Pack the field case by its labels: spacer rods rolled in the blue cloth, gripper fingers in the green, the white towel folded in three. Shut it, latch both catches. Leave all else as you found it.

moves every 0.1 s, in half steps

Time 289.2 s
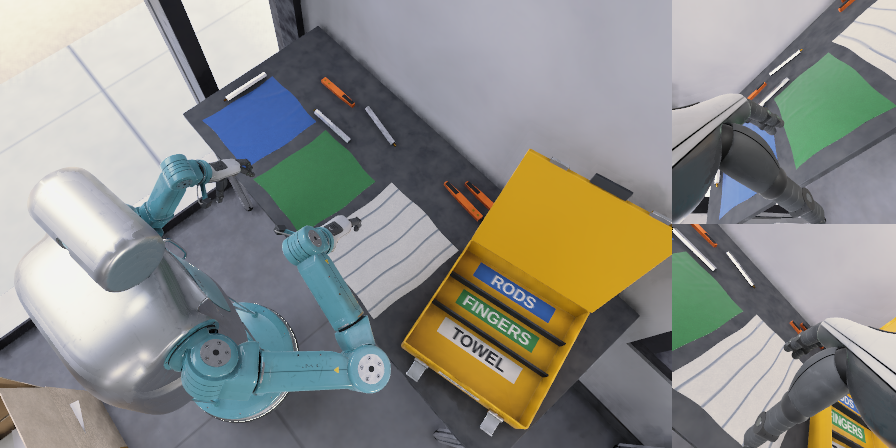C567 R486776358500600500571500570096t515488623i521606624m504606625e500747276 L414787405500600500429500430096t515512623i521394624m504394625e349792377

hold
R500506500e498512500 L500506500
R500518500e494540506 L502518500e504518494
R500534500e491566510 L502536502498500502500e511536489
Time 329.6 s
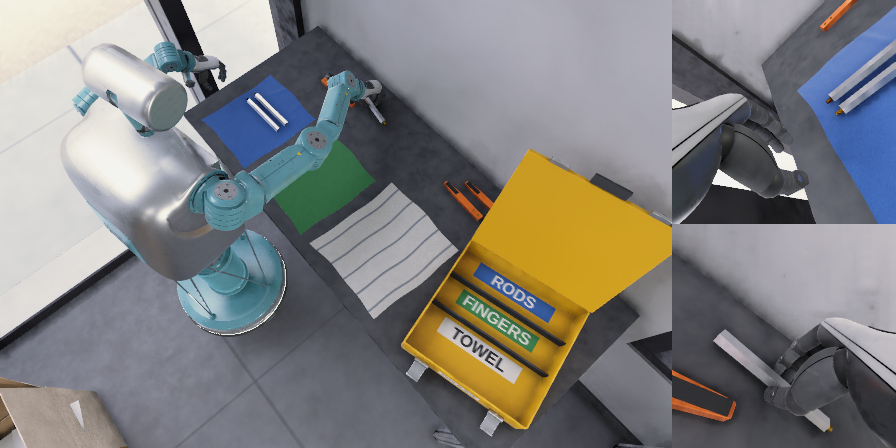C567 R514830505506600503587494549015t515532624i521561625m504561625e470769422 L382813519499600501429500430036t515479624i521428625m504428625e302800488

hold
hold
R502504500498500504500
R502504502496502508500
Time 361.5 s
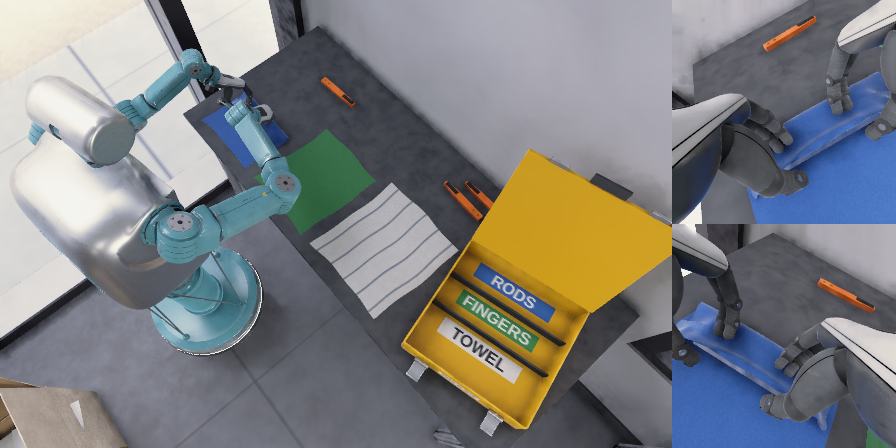C567 R417824482466593513574518565036t515521624i521572626m504573625e448777394 L402823500506593464421482441036t515479625i521428625m504427625e319799475

R500504500
Rm500500501 L498502500
hold
L500502500
R500500500 L502500500
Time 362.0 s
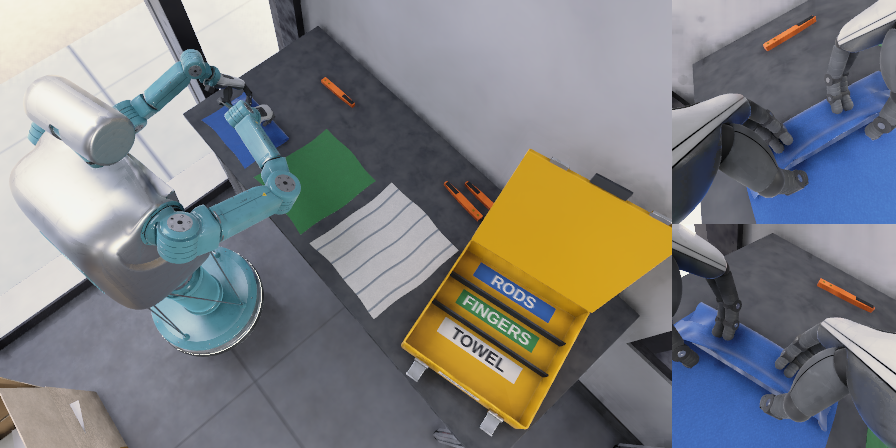C567 R417824482466593514574518565036t515521624i521572626m504571625e448777394 L402824500506593464421482441036t515479625i521428625m504428625e318800474

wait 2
R500502500m500501501
Rm500502501
hold
R498502498 L498500500
R496502496m500502500 L496500498
R494502494 L492500496
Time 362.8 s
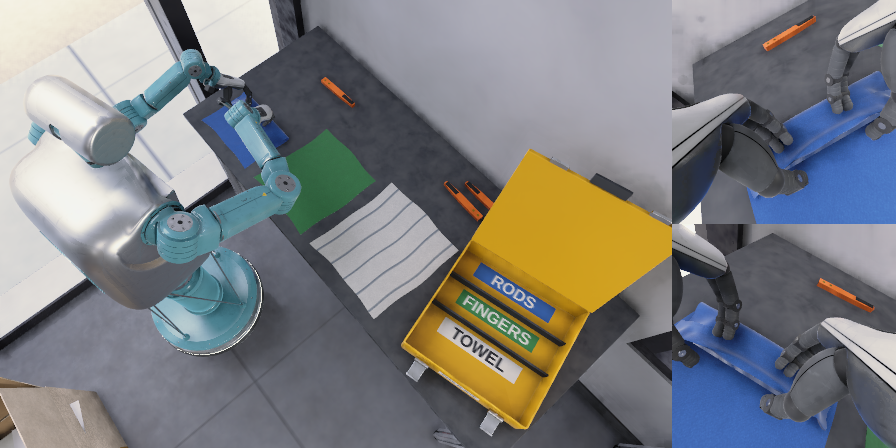C567 R417824482466593513574518565036t515521624i521572626m504573626e448777393 L402824500506593464421482441036t515479625i521428625m504428625e318800474

R490502491 L490500493
R489502489 L488500491
R489500489 L487500489500500498500
R489500489 L487500489
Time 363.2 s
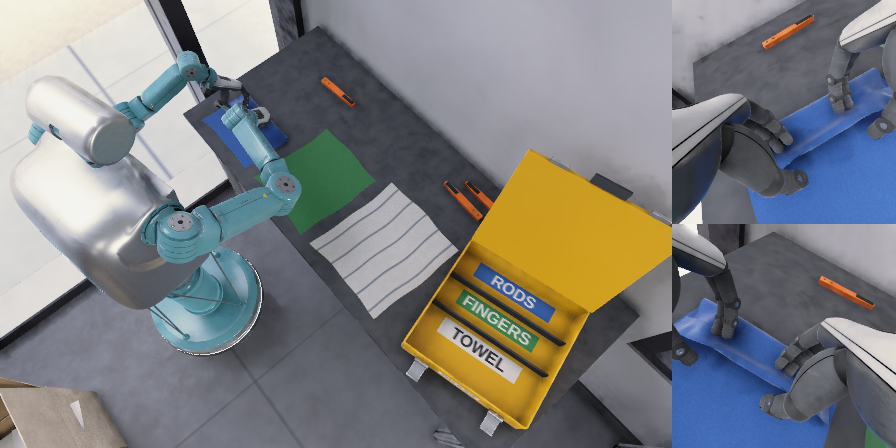C567 R415824480466593513574518565037t515521624i521572626m504574625e448778393 L400824499506593464421482441036t515479625i521428625m504427625e315801474

R489500489500498502500 L487500489
R489502489m499499500 L489502489
R488502491 L489504489
R488506491 L488506491
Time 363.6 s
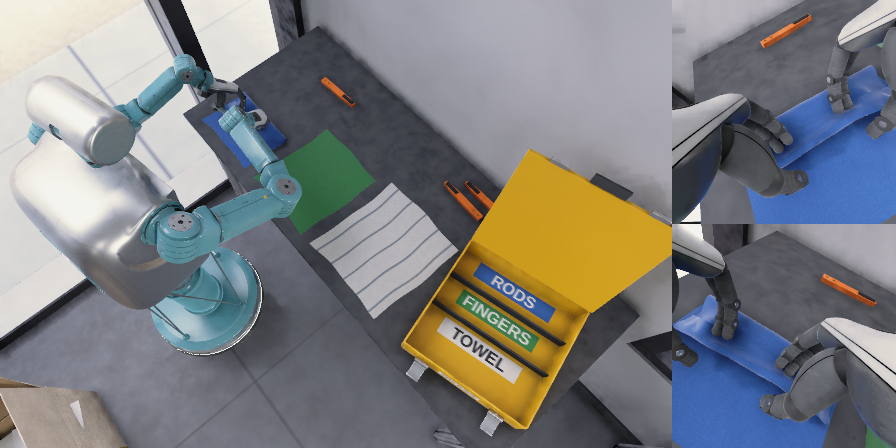C567 R412824478465593513573518565037t515521624i521572626m504574626e449779392 L397824496507593464421483441036t515479625i521428625m504428625e312803472

R488508491m500498500 L488508491
R490510491 L490510491
R492512494 L490514493
R490512493 L492514496
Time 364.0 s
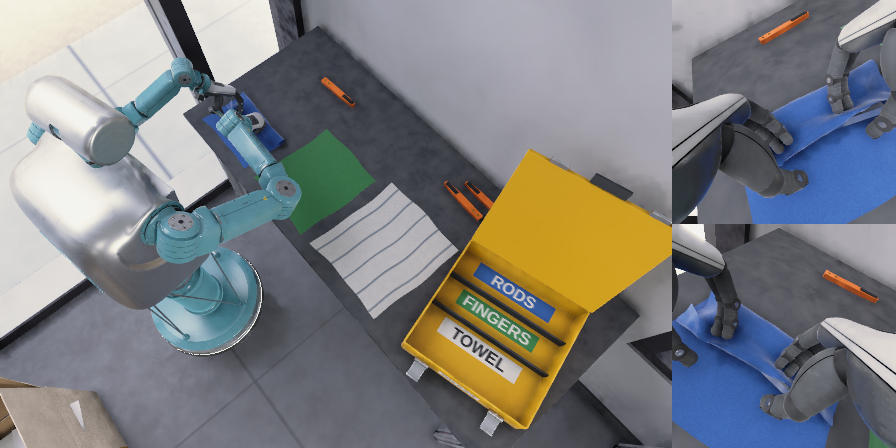C567 R410826476465593513573518565036t515521624i521572626m504573626e448780391 L394825494507593464421483441035t515479625i521428625m504429625e310804471

R490512491 L490514493
R490510491 L488514491m499497501
R490506491m501499499 L489512489
R488502491 L489512489m499495502
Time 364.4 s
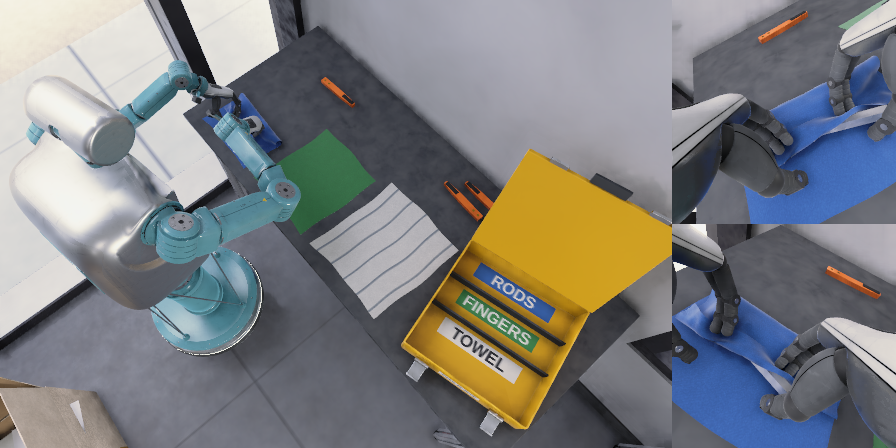C567 R408828474465593513573518565036t515521624i521572626m504572625e448782390 L392826493508593465421485441034t515479625i521428625m504430624e307805470

R488502491 L489514489
R490502493 L489514489m499495502
R494502496i500499499m500501500 L490514491
R496502498
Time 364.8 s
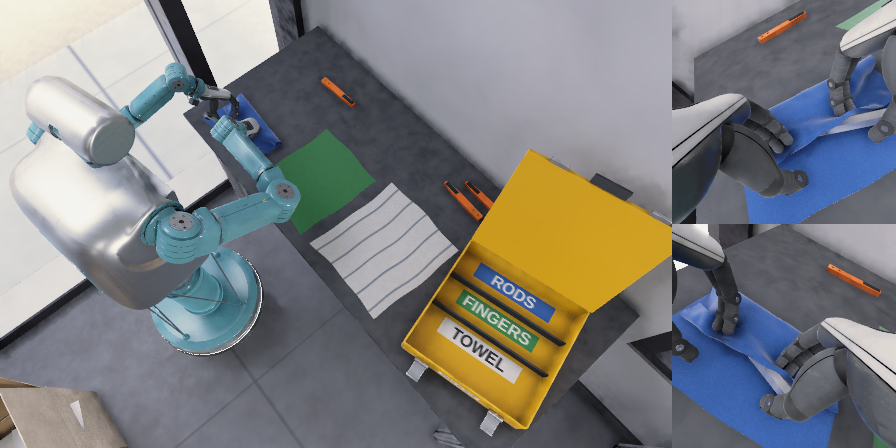C567 R406828472465593513573518565036t515521624i521573626m505571625e447783390 L391826491508594466421485440036t515479625i521428625m504427626e305806469

L496514496
hold
hold
Ri500499500
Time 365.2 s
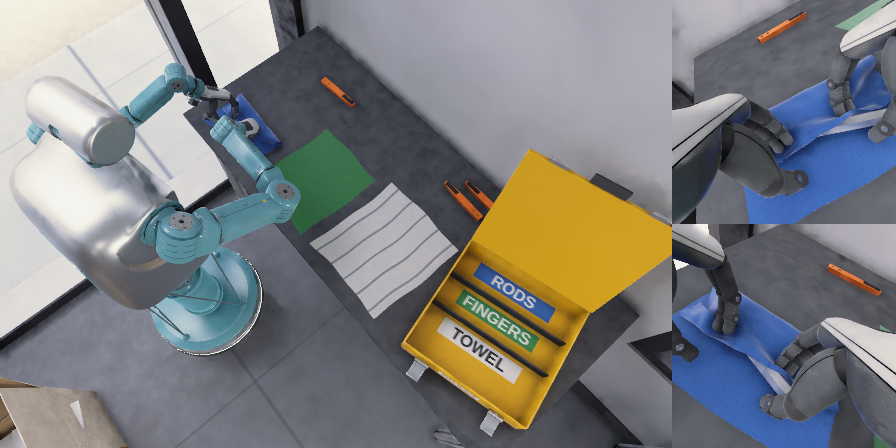C567 R406828472465593513573518565036t515521624i521573625m505572625e447783390 L390826491508594466421485440036t515479625i521428625m504427626e305806469

hold
R500492502 L498508498m499498500
R500482502 L498500500494502506500
R502472502498500498500e508480508 L500488500494502508500
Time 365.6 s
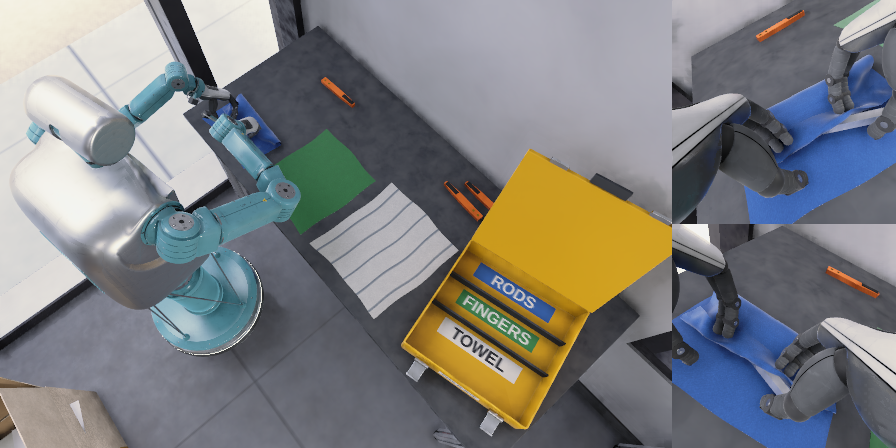C567 R406825472465593513573518565036t515521624i521572625m505572625e447782390 L390826491506593464421483441037t515479625i521428625m503426625e305805469

R502466498498500496500 L500478502
R504466492498498492500 L496472504504502504500m501501500
R505472484497496488500 L488476505512504505500m501502500
R505478476493496482500 L482480507518506503500
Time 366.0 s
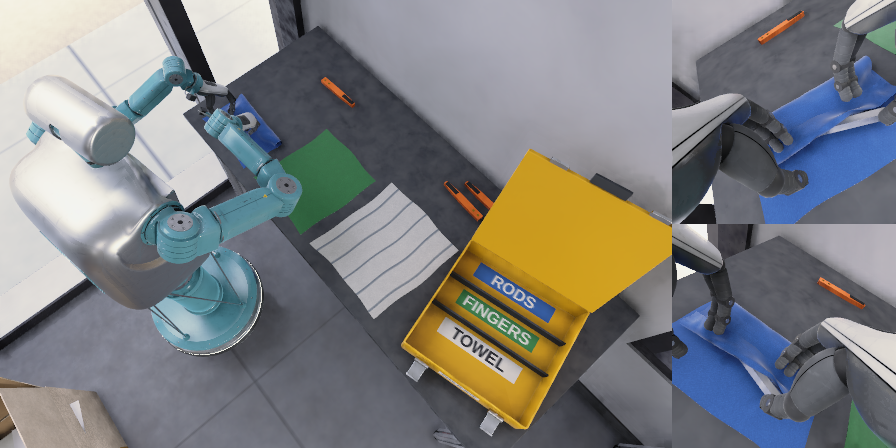C567 R407819470472595511573514566036t515521624i521572625m505572625e449778392 L388820492502595469420483442036t515479625i521428625m504427625e307803472

R506486470491494477500 L478486507522508503500
R506488466491492475500 L474488506526508504500
R506490464491492475500 L472488506526508504500
R506490468493492478500 L474490506524508503500
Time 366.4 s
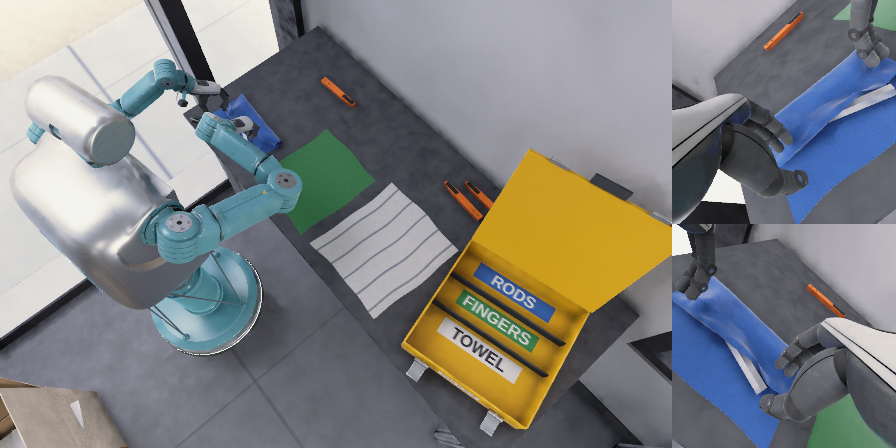C567 R409816462489599504571505570036t515521624i521572625m505572625e450774393 L382818494499599487417492445036t515479625i521428625m504427625e301802474

R504492474493494480500 L478494507520506501500
R503496480495496484500 L484496505516504501500
R503496486495496488500 L488496503510504503500
R502498492 L494498502506504502500
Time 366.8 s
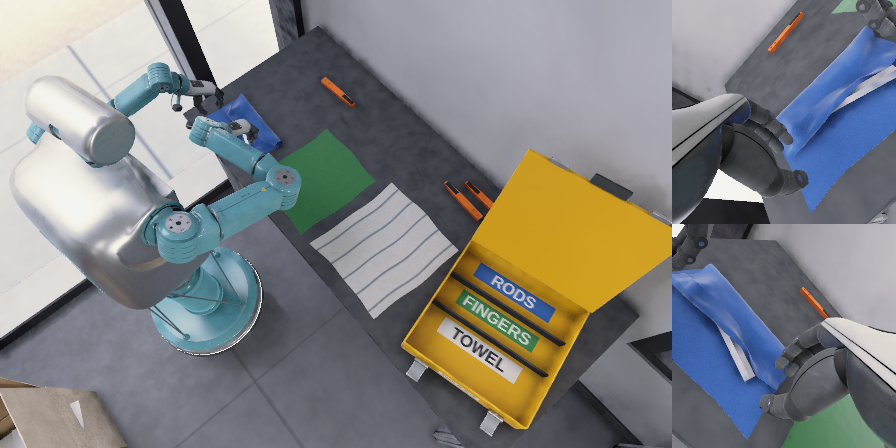C567 R410815458500600500569500572036t515521624i521572625m505572625e450772395 L379817496498600497415497447036t515479625i521428625m504427625e296801474

L498500502502502500500
hold
L500500500
Rt500502500m499499500 Lt500497500i500501500m500503500
R498506498t500505500i500496500m499496500e500496502 L500504500t500495500i500504500m500505500
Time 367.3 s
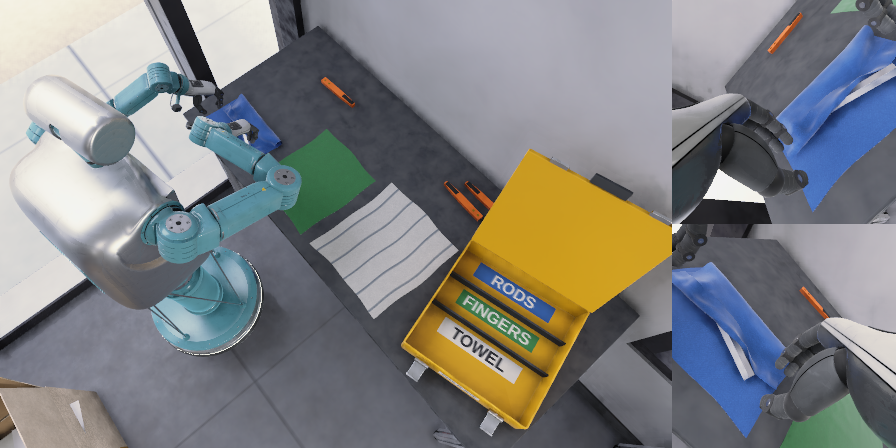C567 R410815458500600500569500572035t515522624i521572625m504572625e450772395 L379817496498600498415497447035t515478625i521428625m504428625e296801474

R496512496500502500500 L498510498500498500500t500495500m500505500
R492518494t500504500m500496500 L494518498i500504500m500504500
R490524493500502500500i500500501m501500500 L492522498502498498500i500501500m500501499
R490528493500504500500t500509498i500495499m500498500 L492524498t500493498i500504499m500503499
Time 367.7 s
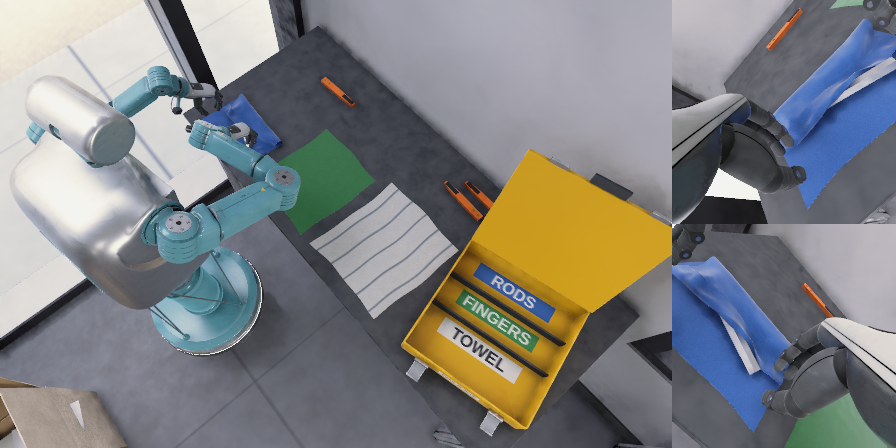C567 R409818457500600500570500571027t515526624i521568625m504568625e449774395 L378819496498600498416497446026t516474625i521432625m504433625e293802472

R490530491t499500500i500501500m500501500 L494524498502500498500t500499500i500499500m500501500
R492526492502502500500t500507499i500495499m500497500 L494522498502500498500t500495499i500502500m500502500
R492522494502502500500t500496501i500501501m500499501 L494518498t500493498i500504499m500503499
R494516496500502500500t500502500i500499500m500499500 L496514498500498498500t500502500i500501500m500499500
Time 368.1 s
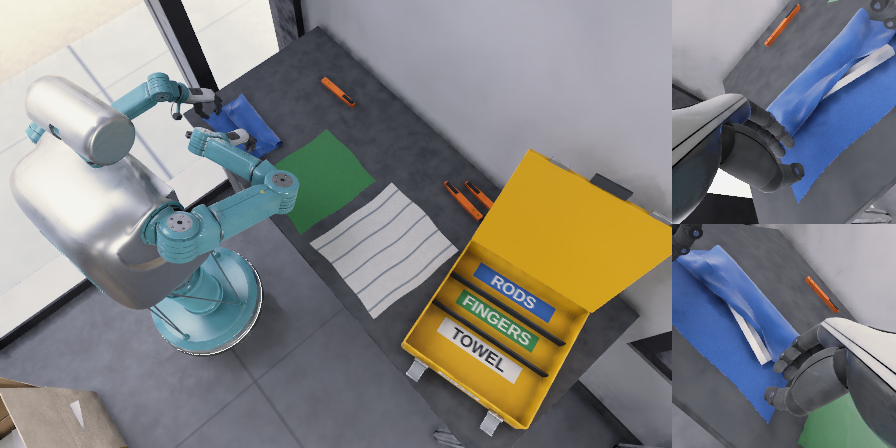C567 R407824455500600500572499570019t515532624i521565625m504566625e448777394 L377825495500600500416499446018t516468623i521435625m504436625e290803470

R496512498t500496500 L498510500i500499501
R498508498t500497500 L498506500
Ri500501500
hold
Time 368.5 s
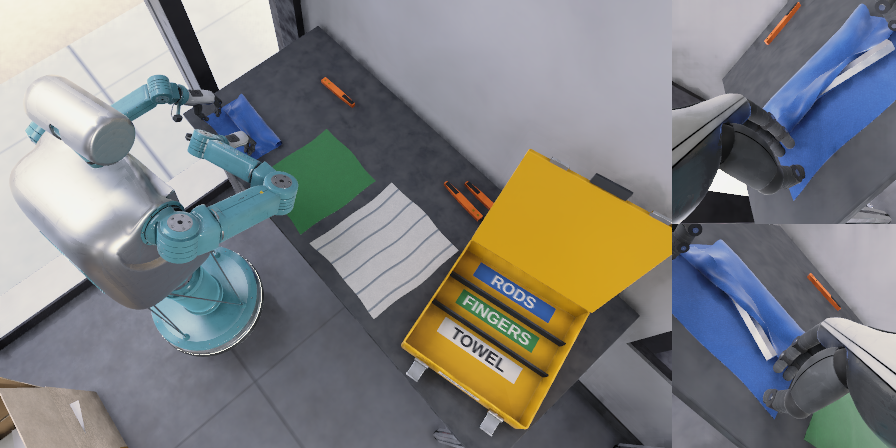C567 R406826455500600500572500569024t515527624i521566625m504567625e447779394 L376826495500600500416500445023t515472624i521433626m504434625e289804469

hold
R502504502 L502504500
R504508502 L502508500
R506510502500502502500 L502512500
R506510502 L502510502
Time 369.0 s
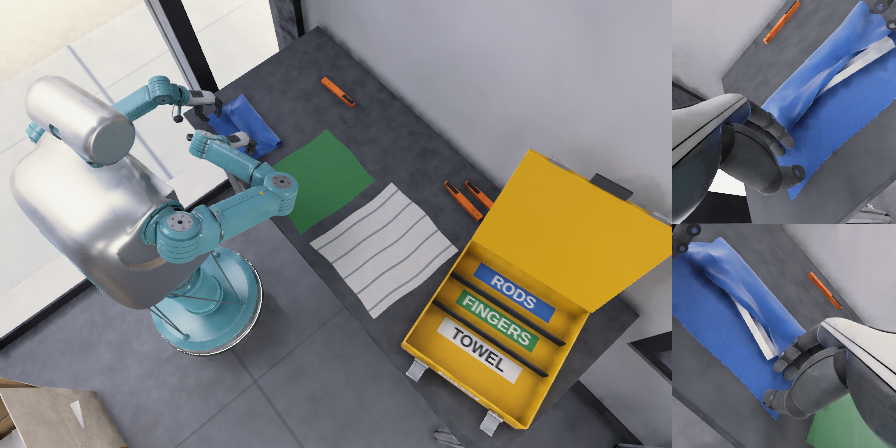C567 R407828455500600500572500569024t515527624i521567625m504567625e447779393 L377828495500600500416500445023t515472624i521434626m504434625e289804468

R504510502 L502510502502500500500
R504508502 L502510500
hold
R502502500
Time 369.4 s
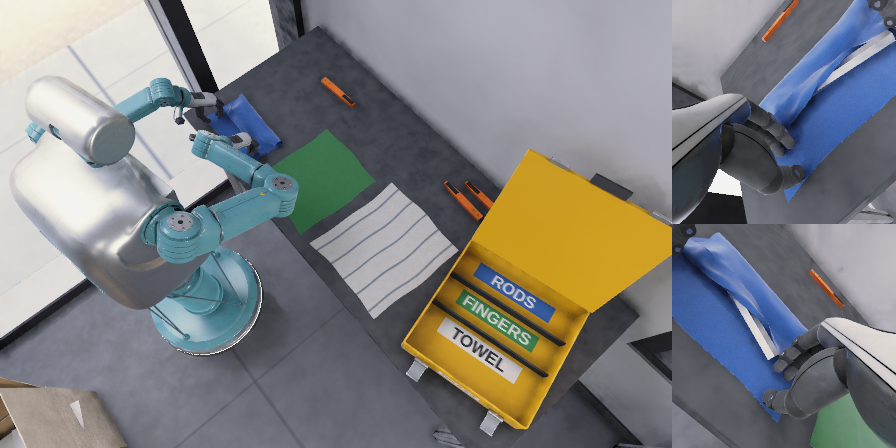C567 R408829456499600500573500569024t515527624i521567625m504567625e447780393 L377829495500600500416500445023t515472624i521434626m504434625e289805468

hold
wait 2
R498502500 L500502500
R498504500 L500504502
R500506500
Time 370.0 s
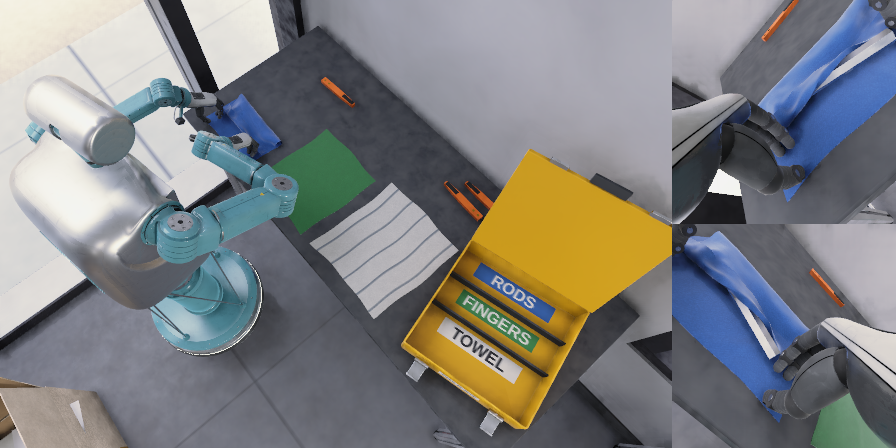C567 R408830456499600500573500569024t515527624i521567625m504567625e447780393 L377830495500600500416500445023t515472624i521434626m504434625e289805468

R500506500 L500502500
R500506500 L500504500
R500508500t500502500 L500506500
Rt501506499i500497500m500499500
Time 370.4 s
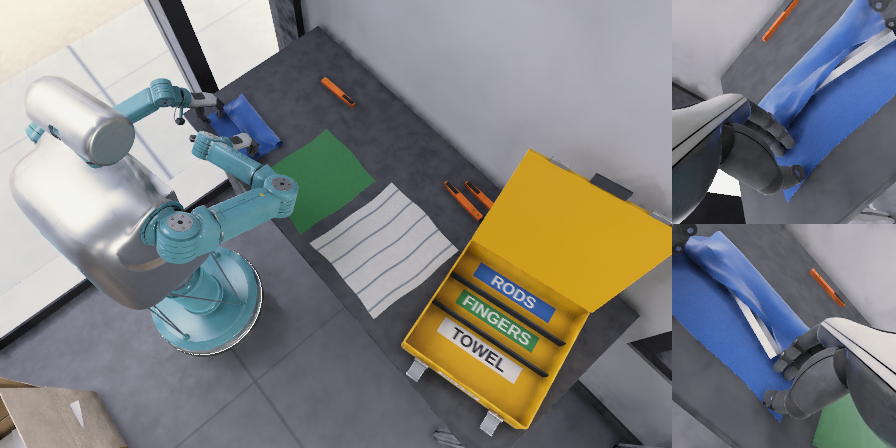C567 R408830456499600500573500569024t515527624i521566625m504567625e447780392 L377830495500600501416501445023t515472624i521434626m504434625e289805468

Rt501510498i500495499m500498499
hold
Rt500504499m500498500
Rt500499501i500500501m500499501 Lt500501501
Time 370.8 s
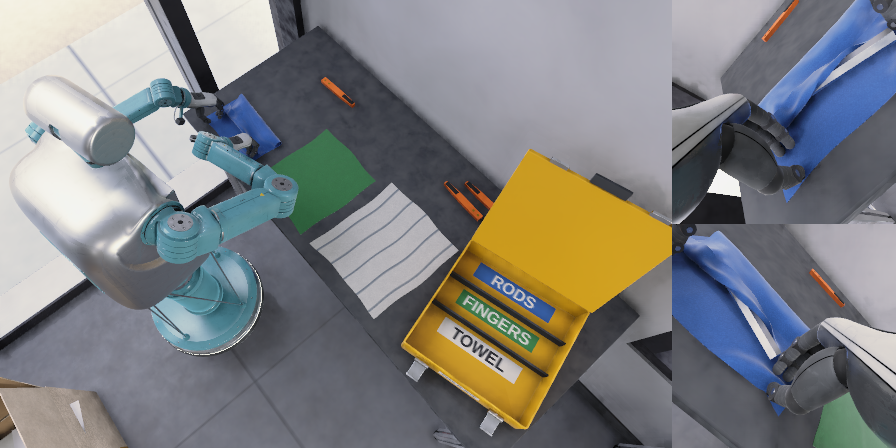C567 R408830456500600501573500569012t516536622i521562624m504564624e447780392 L377830495501600501416501445023t515472624i521434625m504434625e289805467

Rt500496501i500501501m500500501
R500506498t500499500i500499500m500500501 Lt500498501i500503500m500502501
R502506500t501509497i500493498m500496499 L502506500t500495500i500505500m500504500
Rt502520493i499487496m500492498 L504506502i500506500m500505500
R504506502t502522491i499485494m500492497 L504506504t500493500i500506500m500506500
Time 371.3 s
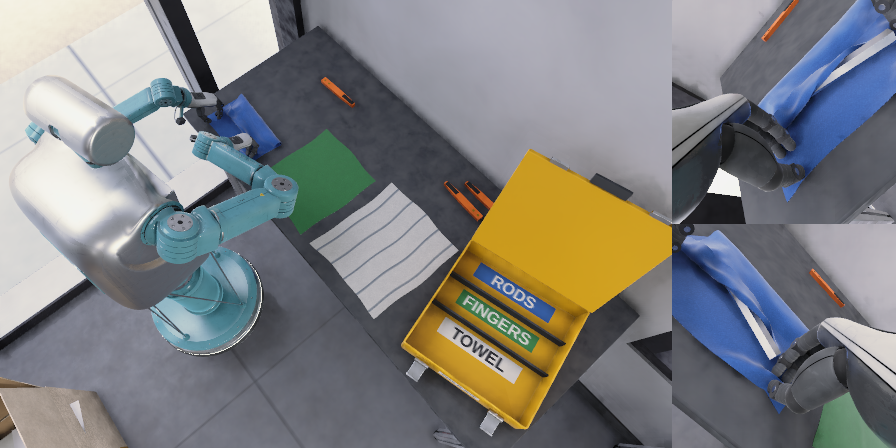C567 R408830456500600501573500569007t516539621i521559624m504561624e447780392 L377830495500600500416500445019t515471625i521437626m504436625e289805468

R504504502t502517493i499489496m500494498 L504506504i500506500m500505500
R506504502i499488496m500496499 L504504504t500495500i500506500m500505500
R506504504t502516493 L504506504t500493500i500507500m500505500
R506506504t502517492i500486495m500497500 L504506504t500493499i500507499m500505500
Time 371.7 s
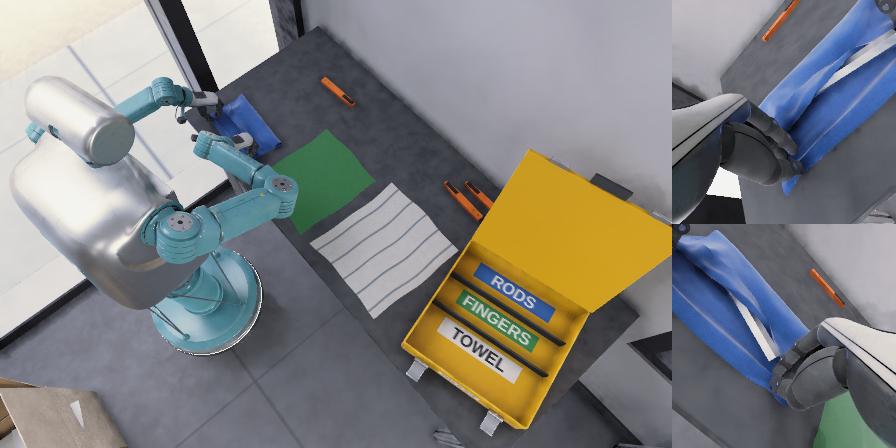C567 R409831457499600501573500569000t516544621i520556623m504554622e447780392 L378830496500600500416500445006t515465625i521444626m504443626e290805468

R506506502t502518491i500485494m500497499 L504506504t500493499i500508499m500505500
R506506502t502519491m500497499 L504504504t500492499i500507498m500506499
R506506504i499485494m501497499 L504504504m500505500
Lt500494500m500505500
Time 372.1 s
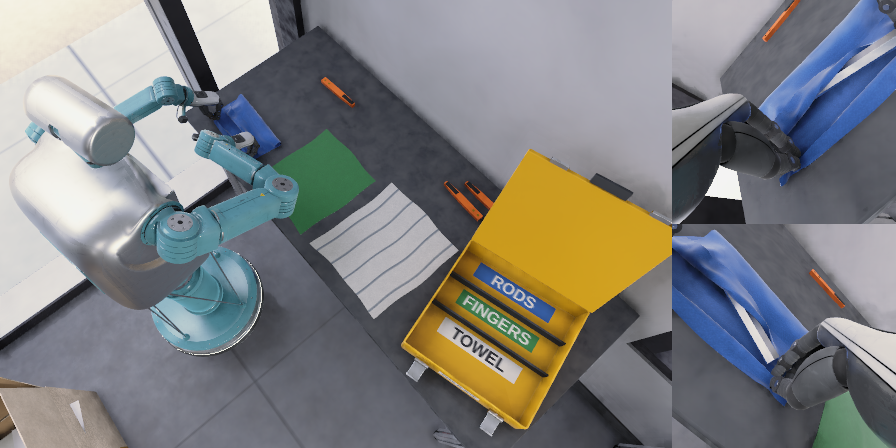C567 R409831457499600501573500569000t516544621i520556624m504552622e448780392 L379830497500600500416500445000t515459625i522450625m504449625e291805468

L502506502t500494499m500504500
R502504500t502520491i500484494m500497499 Lt501487495i499507498m500504498
Lt502474489i497516493m501509495
Rm500496499 Lt504465484i496521489m501512493
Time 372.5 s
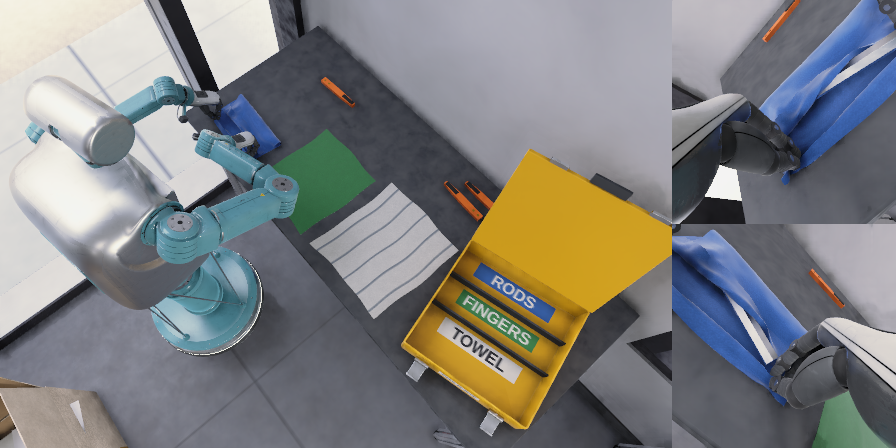C567 R410830457500600501573500569000t517544621i522556624m505552622e448780392 L379830497500600500416500445000t515458625i522451625m504451626e292805468

Rt502521490i497484493
Ri497483493m500495498
R502506500 Li496520490
hold
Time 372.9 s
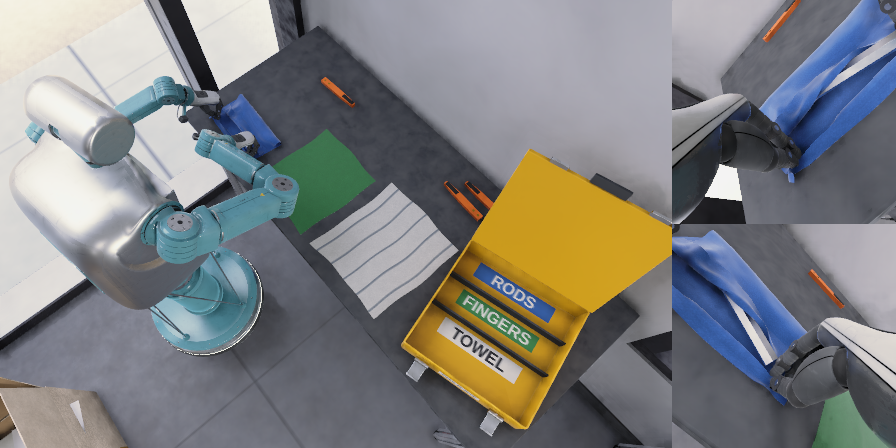C567 R410830458500600501573500569000t516545622i522556625m504552623e448780392 L379830497500600501416501445000t515455625i523452625m506451626e292805468

Rt502521490 L498506500
Li496521489
Rt502521490
Rm500495498
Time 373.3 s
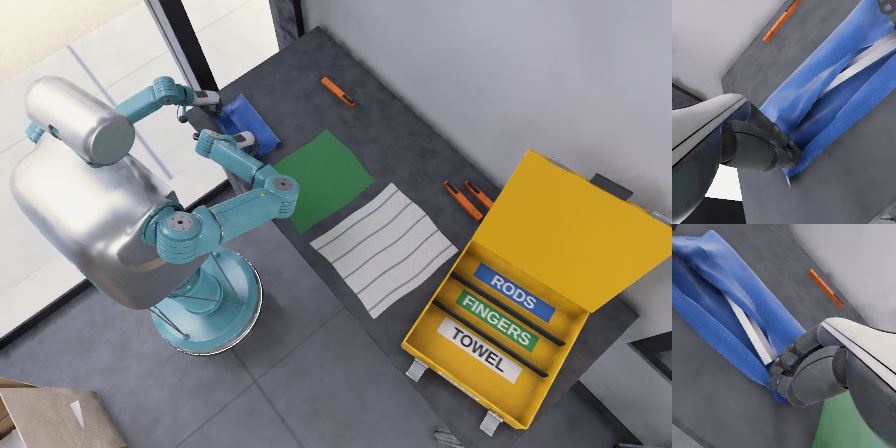C567 R410830457500600501573500569000t516545622i524555625m504552623e448780392 L379830497500600501416501445000t514455625i522452625m506452626e291805468

hold
Rt502521489i496483492
R500504500m501494497 L500506500
R500500500 L500502500
R500494500t503521490i495485493 L500496500498502502500
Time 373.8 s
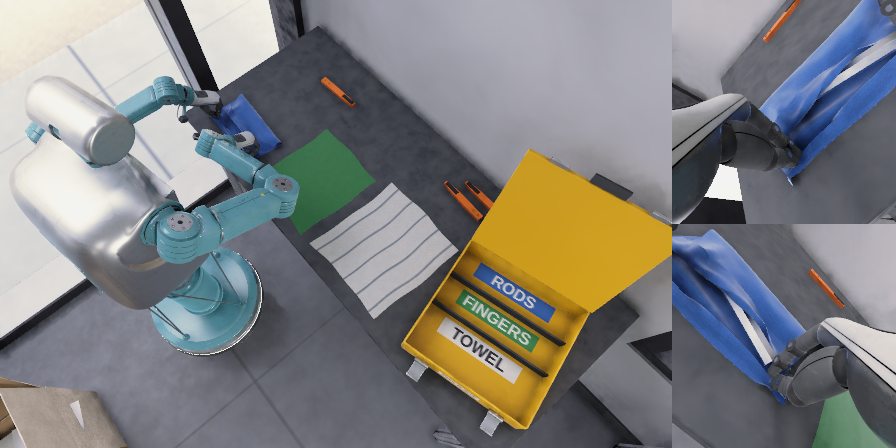C567 R410830457499600500573500569000t516546621i525553624m504552623e448780392 L379830497500600501416500445000t514455625i522452625m506452626e292805469

R502486502498498498500 L500488502
R502480502 L502482504
R502478502 L504480504
R504478504m500493497 L506480504
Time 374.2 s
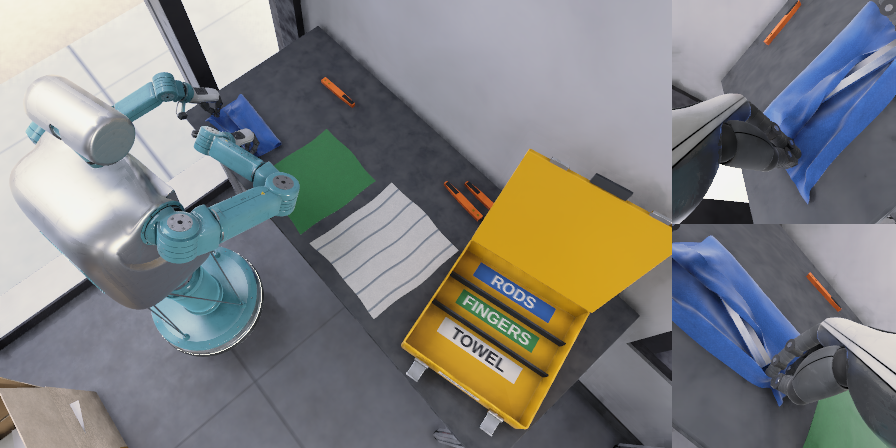C567 R410827458500600499572500569000t516547622i527552624m504553624e448778393 L380826497500600500416500446000t514454625i522451625m506453625e293804470

R506480506 L506480504
R506482506 L506482504t501501500i499501500m498499500
R506484504t503520490 L506484504t501503500i499498500m498497500
R506486504 L506486504
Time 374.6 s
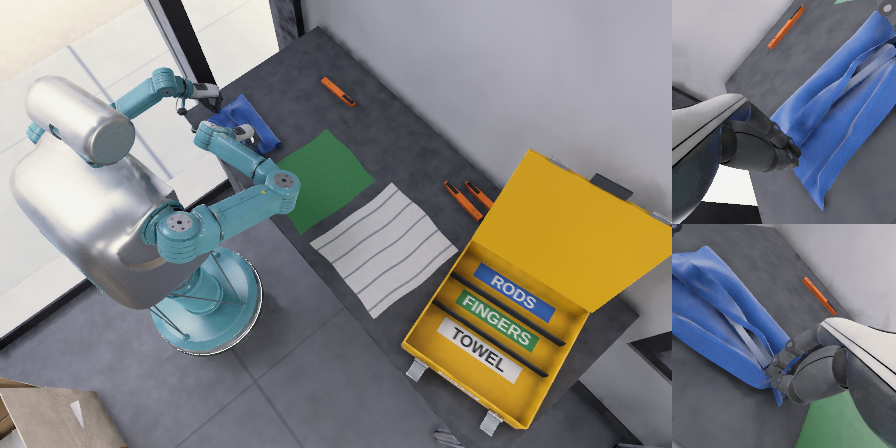C567 R411823459500600499572500569000t516548621i527552624m504552624e449776394 L381823498500600500416500446000t514456625i523450626m505452626e295803472

R504488504 L504490502t501500499
Rt503520489 L502494502t502489496i498508497m501502498
R500498500 Lt502490496i499507497
Lt501497499i500503499m500501500
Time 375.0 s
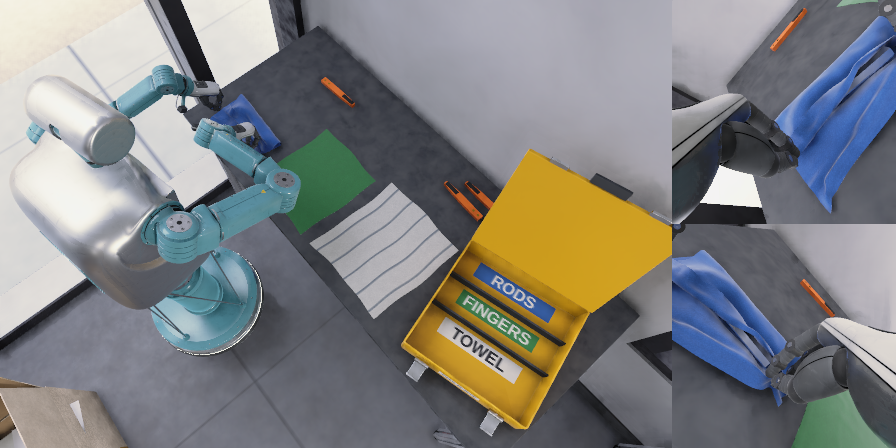C567 R412821459500600499572500569000t516548622i527552624m504553624e449775394 L381821499500600500416500446000t514456624i521449625m504450625e296802473

hold
Lt501497499
Lt501498499i499502500
hold
Li500502499m500500499
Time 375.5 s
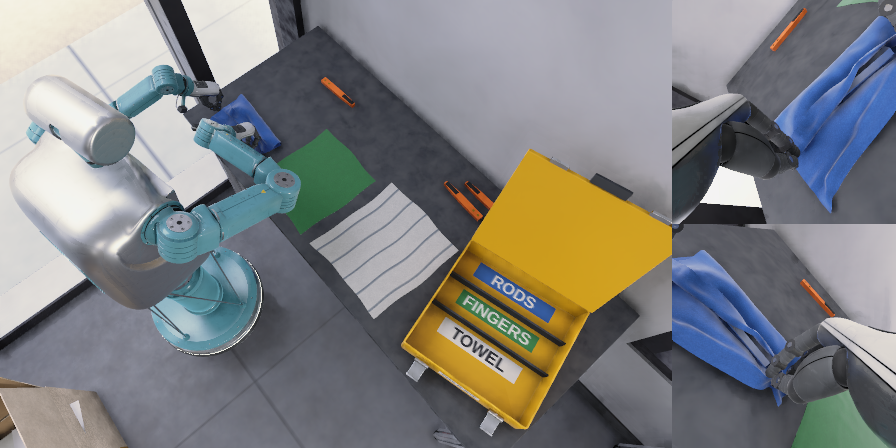C567 R412821459500600499572500569000t516548621i527552624m504553624e449775394 L381821499500600500416500446000t514457624i522449626m504450625e296802473

Lt501498499i500502499
Li500501499
Lt501498499i500499500
Lt501497499
hold
Lt501496499
hold
hold
Lt501497499
Li501498500
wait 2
L500502498i501496501
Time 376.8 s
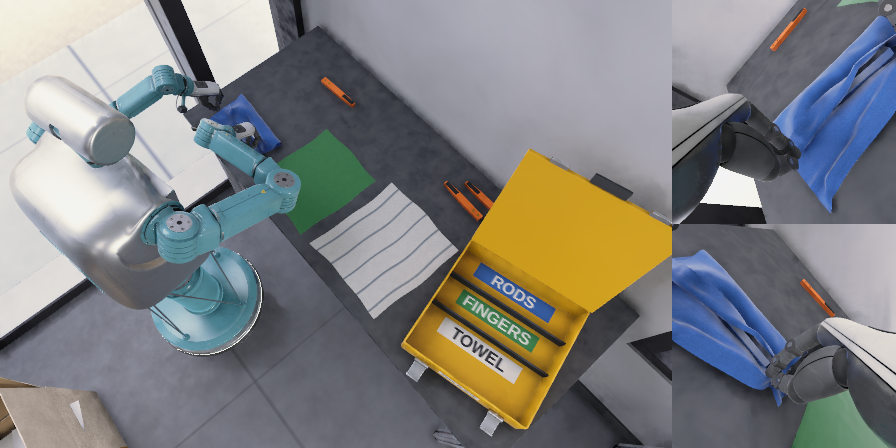C567 R412821459500600499572500569000t516548621i527552624m504553624e449775394 L381821499500600500416500446000t513459624i522451625m504450625e296802473

L500506496t500503500i501491502m500495501
L500508492498498502500t500514500i501482502m500485502
L500510492t500521500i502477501m500481501
L500510492t501519500i500481499m501487499
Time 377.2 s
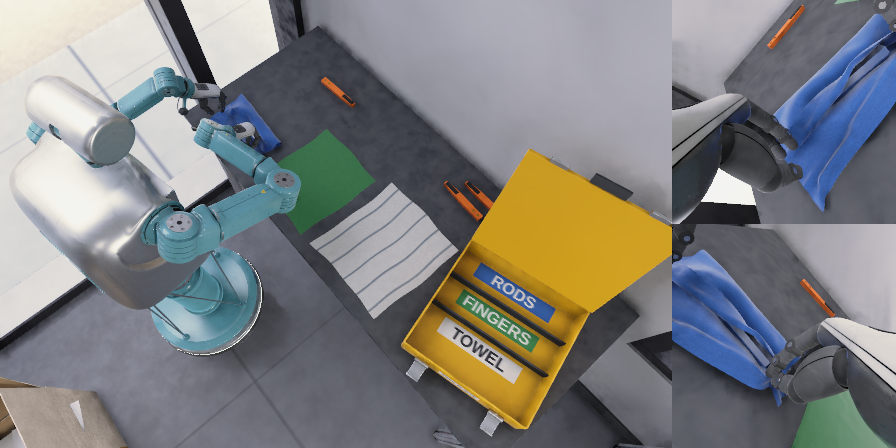C567 R412821459500600499572500569000t516548621i527552624m504553624e449775394 L381823497499600499416498445024t513474624i524433627m504435626e296803472

L501512490500498500500t501511500i499489499m500490499
L501512490500498502500t501504500i498496499m500495500
L500510492498498502500
L500510494t500499500
